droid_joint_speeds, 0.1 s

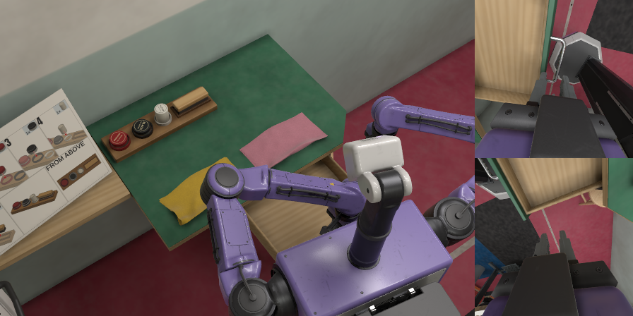R joints 105 77 71 125 -57 -103 -13, 402 -300 894, -1 0 -100, 100 4 -1, 24. L joints 96 -4 75 110 -65 -88 62, 255 -110 837, 3 0 -100, -98 -20 -3, 30. Torso joints 701. Base. Camera -371 440 2368, 53 -21 -82, -40 -92 -2

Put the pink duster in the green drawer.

[-0.06, -0.49, 0.06, -0.46, 0.09, 0.07, -0.18, 0.72, 0.20, 0.34, 0.21, -0.14, 0.41, -0.26, -0.39, 0.68, -0.009, 0.000, 0.000, 0.00]
